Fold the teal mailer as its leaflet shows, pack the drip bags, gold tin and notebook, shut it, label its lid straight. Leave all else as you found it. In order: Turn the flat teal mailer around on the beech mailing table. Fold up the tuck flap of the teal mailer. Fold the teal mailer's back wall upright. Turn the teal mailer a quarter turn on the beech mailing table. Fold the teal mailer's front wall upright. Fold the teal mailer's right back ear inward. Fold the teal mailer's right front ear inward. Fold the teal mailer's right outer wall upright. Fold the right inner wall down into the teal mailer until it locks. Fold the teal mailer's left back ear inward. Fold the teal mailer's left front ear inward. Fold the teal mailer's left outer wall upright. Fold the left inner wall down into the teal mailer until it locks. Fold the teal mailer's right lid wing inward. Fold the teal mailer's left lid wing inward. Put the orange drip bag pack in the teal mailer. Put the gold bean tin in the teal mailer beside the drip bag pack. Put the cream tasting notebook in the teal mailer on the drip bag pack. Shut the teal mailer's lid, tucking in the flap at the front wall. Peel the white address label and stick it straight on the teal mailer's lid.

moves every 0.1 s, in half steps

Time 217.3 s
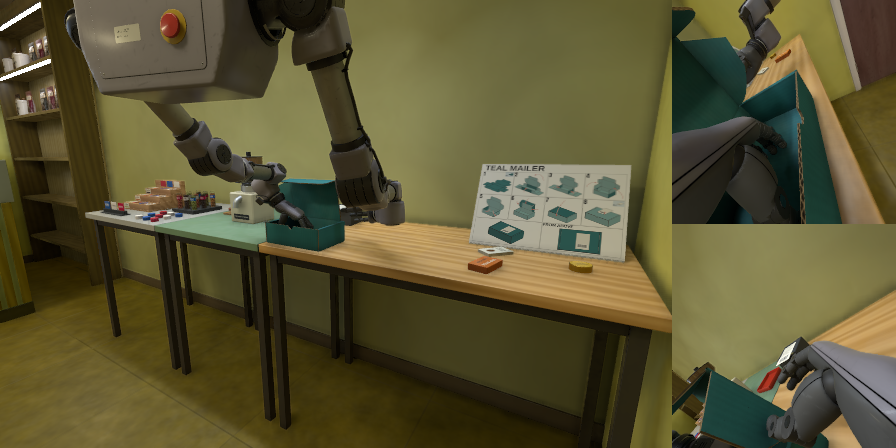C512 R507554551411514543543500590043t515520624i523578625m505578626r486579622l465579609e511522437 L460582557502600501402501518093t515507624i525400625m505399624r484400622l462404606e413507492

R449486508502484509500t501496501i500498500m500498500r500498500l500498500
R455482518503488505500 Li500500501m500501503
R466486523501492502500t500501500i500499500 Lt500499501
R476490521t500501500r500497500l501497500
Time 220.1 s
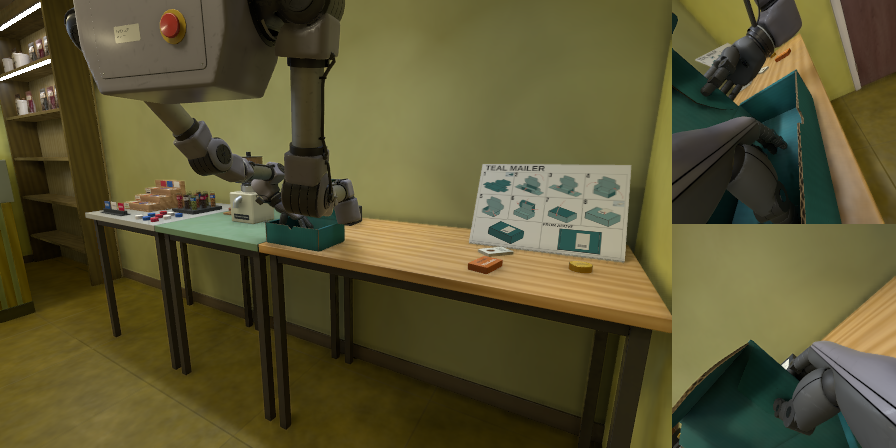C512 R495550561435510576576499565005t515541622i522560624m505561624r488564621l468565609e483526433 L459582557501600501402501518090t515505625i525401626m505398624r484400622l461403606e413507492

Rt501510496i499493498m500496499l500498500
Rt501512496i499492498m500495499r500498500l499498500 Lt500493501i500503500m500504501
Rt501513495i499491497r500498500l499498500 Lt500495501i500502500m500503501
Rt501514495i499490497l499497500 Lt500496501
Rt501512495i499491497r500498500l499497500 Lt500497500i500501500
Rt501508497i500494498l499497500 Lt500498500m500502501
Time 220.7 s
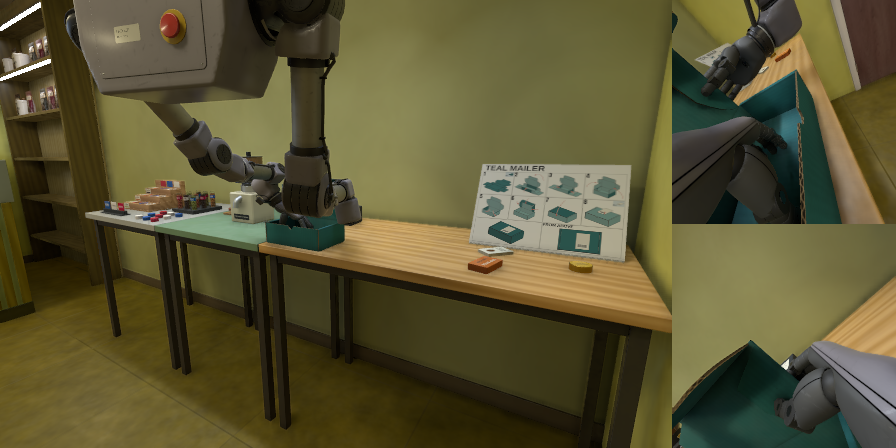C512 R495550561435510576576499565003t515541622i522559624m505560624r488562621l468565609e483526433 L459582557501600501402501518091t515506625i525401626m505399624r484400622l461403606e413507492

Rt501504499i500496499m500497499l499498500
R499502498498498501500t500502500i500498500m500499500r500499500l500499500 L492522490t500499500i500499500
R500502498498492501500t500501500i500499500m500501500r500501500l500501500
R500502498500486500500t500501500i500501500
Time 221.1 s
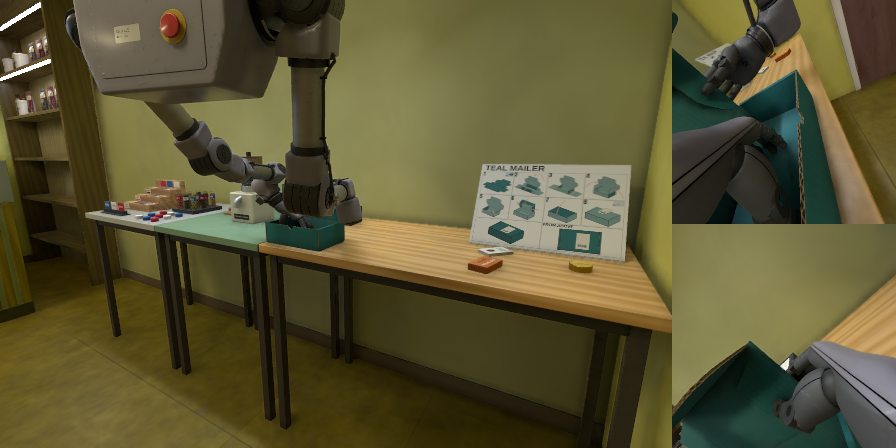C512 R495550561433510574574500567005t515539623i522559625m505561625r488562622l468565610e485526433 L459582557501600501402501518091t515506624i525400626m505398624r484400622l461403606e414507492

R500504498500480500500t500500499m500501500r500502500l500501500
R501504496500474500500t500501499i500499499m500499499r500500499l500499500
R503502497498470500500i500499500m500499500r500500499l500501500 Lt500500501
R503502497498468500500t500498500i500502500m500502500r500503500l499503500 Lm500501502
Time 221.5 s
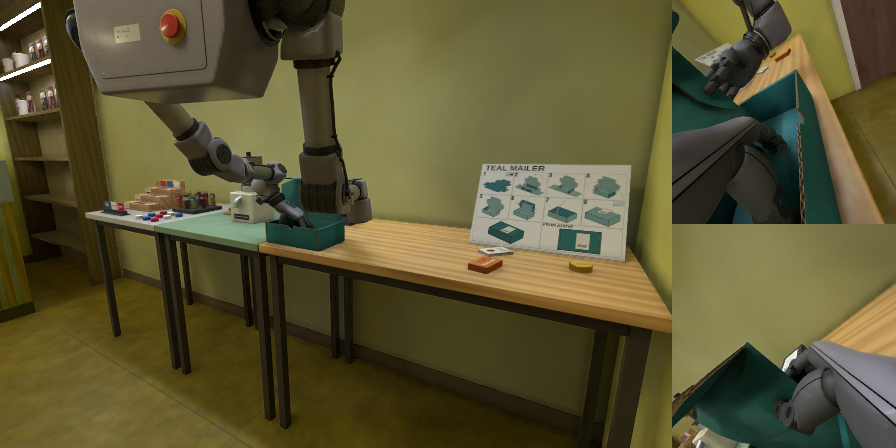C512 R495550560422510561561500579008t515538622i522561624m505562624r488563621l468565610e494525436 L459582557501600501402501518091t515506624i525400626m505398624r484400622l461403606e414507492

R503502497500468500500t499492500i501507500m500507500r499506501l499507500
R503502495500470500500t500494501i500504500m500504500r500503501l499503500 L492520490
R505502495500472500500t500490501i501507500m500507500r500505500l499504500 L494514492t500499500
R510502492500476500500t500492501i500503500m500502500r500502500l500501500 L496504493497498503500t500494500i500504500m500504501l500499500
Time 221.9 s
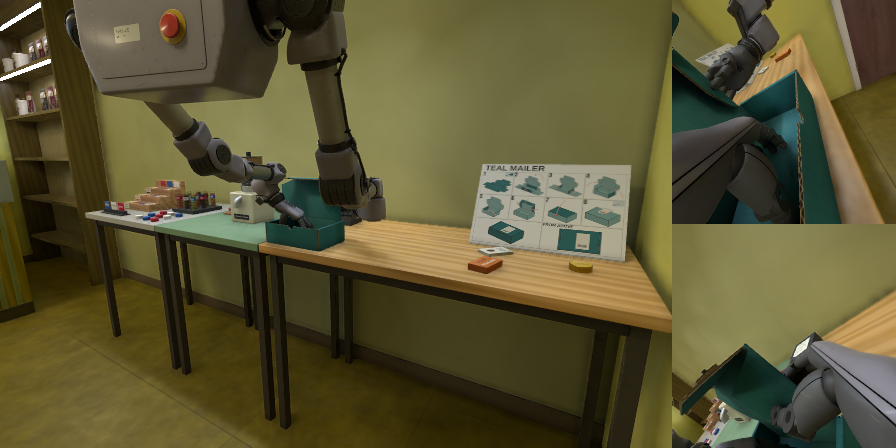C512 R495551559410510543543500590022t515531623i522567625m505568625r487568622l467570610e503522443 L459582557501600501402501517091t515506625i525400626m505398624r484400622l461403606e413507492

R515500487500482500500t500488501i501507500m500505500r500505500l499505500 L499492496498498501500t500489501i500506501m500505501
R523502481498490500500t500491501i500503501m500502501r500503500l499503500 L500472498499498498500t501478502i499512502m500510501r500504500l501502501
R537504476499498498500t500489500i500505500m500505500r499506500l499505500 L501448502498498491500t502466499i499518501m500512500
R548504470500502498500t500496500i500503500 L495430503495496485500r501508500l501506503
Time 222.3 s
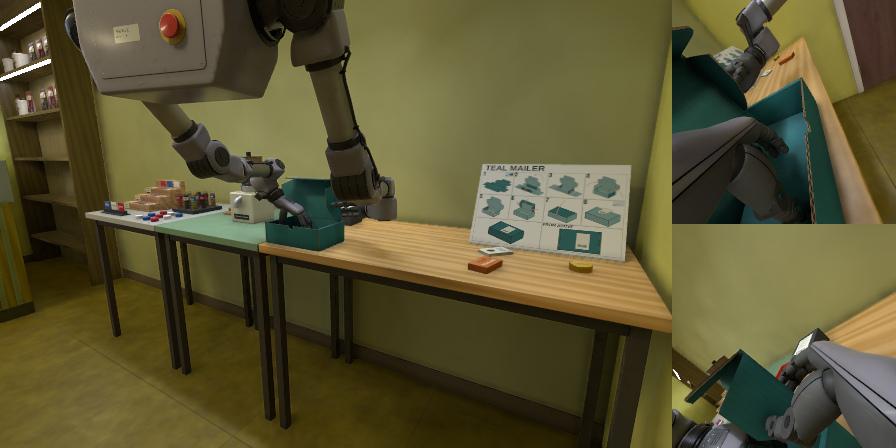C512 R500551555407511535535500594039t515518624i523573625m505572625r487573622l466575610e510520443 L459576557504600500401504516060t515485627i524412627m505407625r485403622l462404606e413509490

R556504464501502496500t500497500i501506500m500506500r499506500l499506500 L487418503495494476500t500517498i501490498m500500499r500499500l500499500
R551504465504498491500t500501500i500504500m500503500r500503500l499503500 L477418501493492470500t499525499i501487498m500499500r500501500l500501501
R538500468508494485500t500499500i500504500m500504500r500504500l499504500 L469428501489488469500t499522499i501492498m500499500r500503499l501503501
R521498474509488478500t500498500i500503500m500503500r500503500l499503500 L467450500484486474500t499500498i499508499m500507500r501512500l502511502
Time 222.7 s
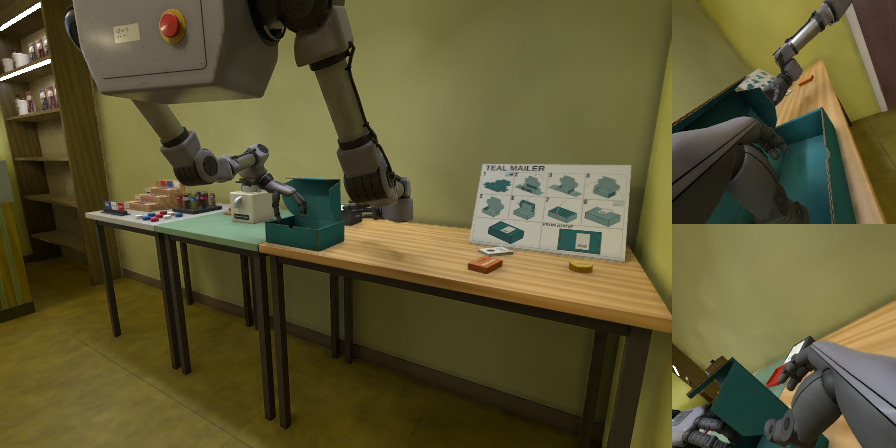C512 R510551548407516534534495594047t515516624i523579625m505578625r486578622l465580610e517520438 L456559557523597496403523509072t515496625i525407626m505410625r485406622l462407608e404514486

R507498479511484472500i500502500l500502500 L469470499478482478500t500498499i499506500m500503500r501507500l501506502
R500498484513482470500t500497500i500502500m500502500r500502500l500501500 L473488500474480481500t500492500i500504500m500503500r500499500l500502501
R497496485514480468500i500501500 L474496498471478483500t500501500i500499500m500498500r500499500
R495496486514480468500t500498500i500501500m500502500r500502500 L476500496471478485500t500501500i500500499m500500501r500501500l500501500
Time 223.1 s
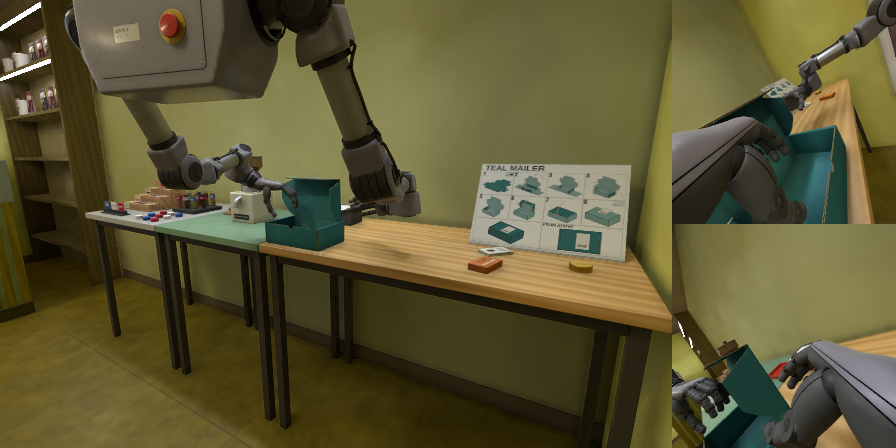C512 R511551544409533525520481596053t515513624i524581625m505580625r486581622l465582610e519519437 L451555556537591484407536491061t515490624i524414625m505414625r485410622l463412609e394517486

R495496485514480468500i500501500 L478500497470476487500i500499500l500500499
R495496485514482468500t500498500i500502500m500502500r500502500l500501500 L478500497472476487500t500501500i500501500m500501500r500503500l500499499
R495496485514482468500 L478500497473478485500l500501500
R494498482513482470500t500498500i500502500m500502500r500502500l500502500 L479500495473478485500t500498500i500502500r500502500
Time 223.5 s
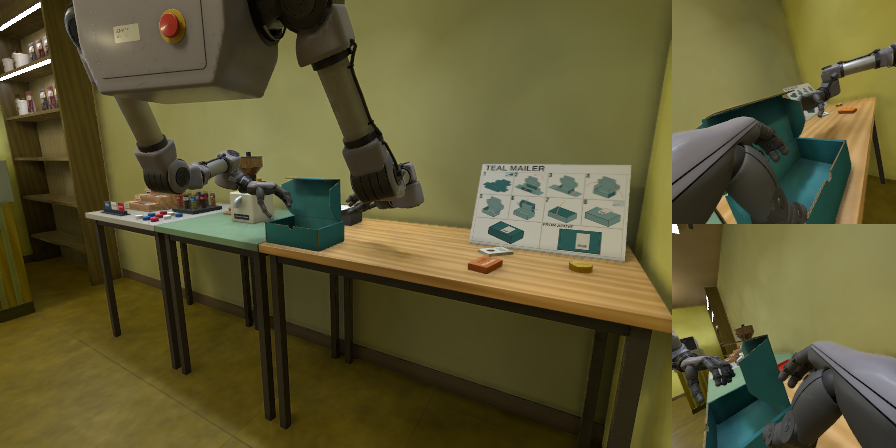C512 R511551540416552517500469595056t515511624i524583625m505582625r486583622l464583610e520519437 L447555555550583473415541468064t515493624i524414625m505414625r486414622l463412609e386519484

R494498484513480470500r500501500 L478500497471478485500t500493500i500504500m500502500
R494498484514480468500t500498500i500502500m500502500r500502500l500502500 L479502495470478487500t500499500i500501500m500501500r500502500l500502500
R494496484514482468500i500501500r500501500 L478502497472478487500t500494500i500504500m500502500
R494496482512482468500t500498500i500502500m500502500r500502500l500501500 L479500495473478485500t500501500i500501500m500502500r500502500l500502500
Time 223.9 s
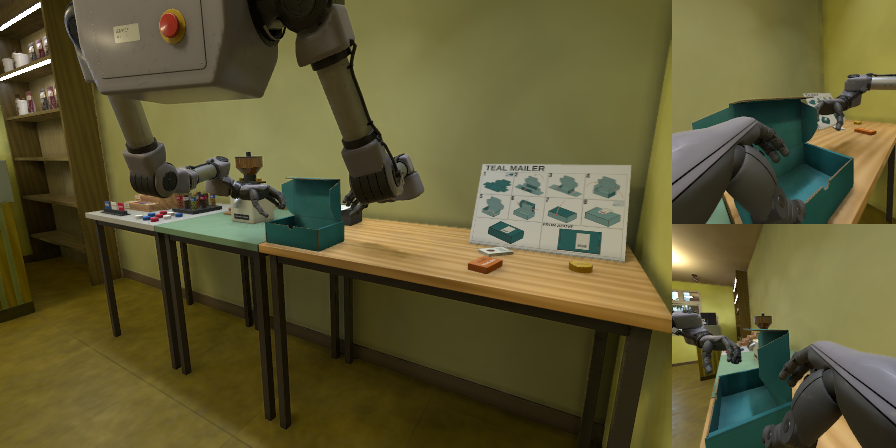C512 R510551536428568513480462590060t515509624i524584625m505584625r486585622l464585610e519520436 L443554554562571466425540446058t515489624i524416625m505415625r486416622l464416609e378520481

R494496482514482468500l500501500 L479502493471476485500
R494498484513482470500t500498500i500502500m500502500r500502500l500501500 L479500495472478487500t500500501i500501500m500501500l500501500
R494498482513480470500l500501500 L479500495472478487500t500500501i500501500m500501500r500501500l500501500
R492498484511480470500t501498500i500502500m500502500r500502500l500502500 L479500495473478485500t500499500r500502500l500502500
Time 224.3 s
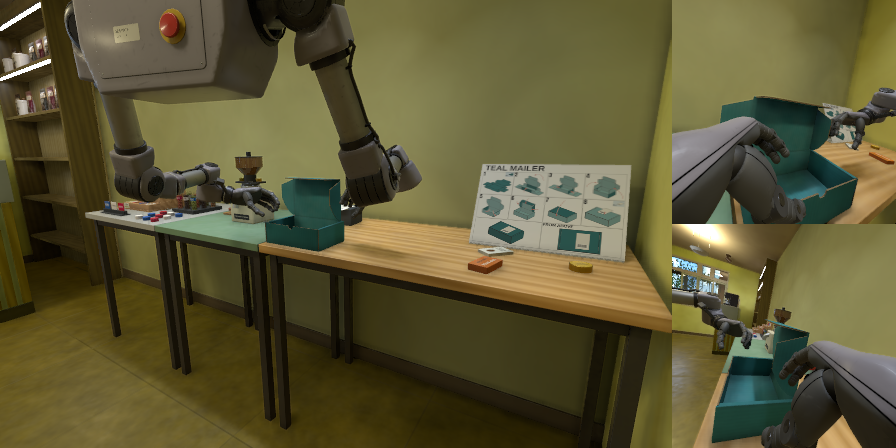C512 R509551532443582511459460582063t514508624i524586625m505586625r486586622l464586610e517521434 L439553553574557464440533428056t515488625i524418625m505417625r486417622l464417609e372522476

R492498484514482468500i500501500r500501500 L479502493471476485500t500494499i500503500m500502500
R492498482514482468500t500498500i500502500m500502500r500502500 L479502493471478485500t500500499i500501500
R492498480514482468500r500501500 L479502493472478487500t500499500i500502500r500501500l500501500
R494498482511482470500t500498500r500502500l500501500 L481500493472478487500t500495500i500504500m500503500r500502500l500502500
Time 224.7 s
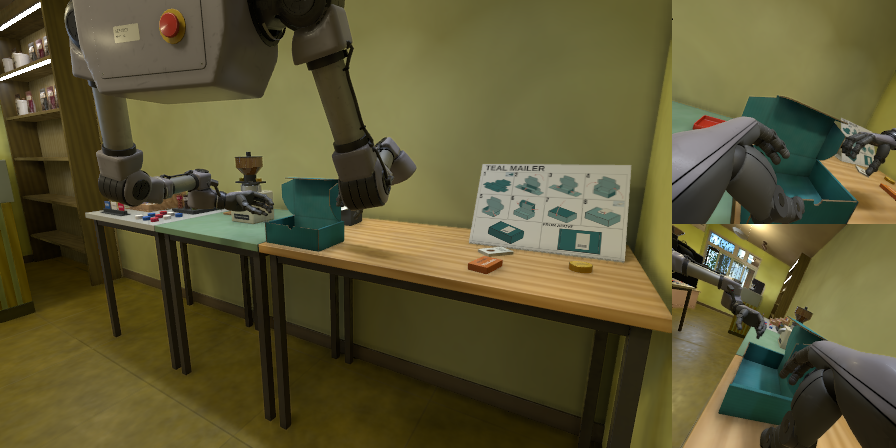C512 R508551529462592514440465572067t515506624i524588625m505588625r486588622l463588609e513523432 L435553552585541467456522413052t515486624i523420625m505419625r486419622l465419609e366523469

R494500484511482472500i500501500m500501500r500501500 L479502493472478487500t500499500i500501500m500502500
R493500486510484476500r500501500 L481502493473478485500m500501500
R496500491506490483500 L481500493474480488500t500502500i500499500m500501500l500501500
R497498493505494489500 L485500492478482489500r500501500
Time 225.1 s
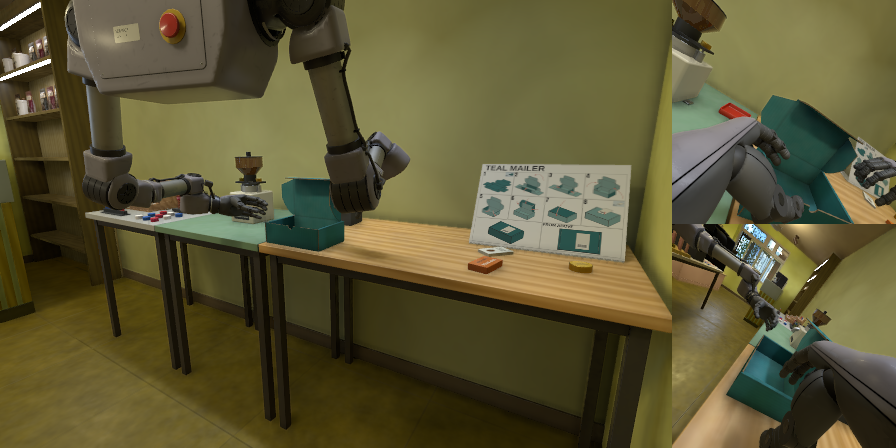C512 R508551526477596517427471562069t515505624i524589625m505589625r485589622l463588609e508524432 L431553551593526474472507404049t515485624i523421625m505420625r486420622l465420609e361524463

L489500495485486492500
L495500497491492496500
hold
hold
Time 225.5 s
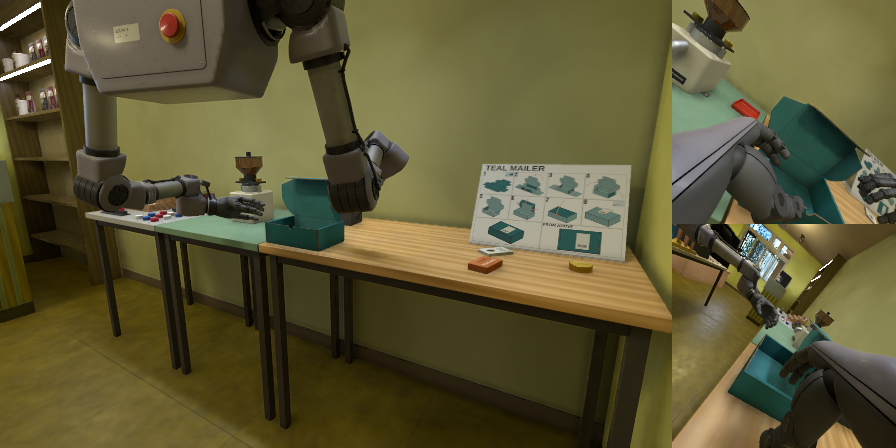C512 R508551526479596518426472561069t515505624i524589625m505589625r485589622l463588609e508524431 L429552550595521479478500402049t515485624i523421625m505421625r486421622l465421609e359524459

hold
B500503498
B500510491
B501521481
